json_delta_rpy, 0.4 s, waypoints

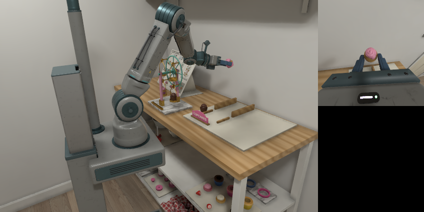R 674 196 1149, 95 -13 -27, -6 -97 24, 40. Base. Camera -108 -881 1464, 30 87 -39, 94 -35 -5

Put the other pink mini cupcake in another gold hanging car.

{"arm": {"position": {"x": -133.2, "y": 68.4, "z": 26.9}, "rotation": {"roll": 6.3, "pitch": 18.6, "yaw": 3.3}, "grip": 0.36}, "base": {"forward": -0.1, "left": 0.0, "turn_left": 0.0}}
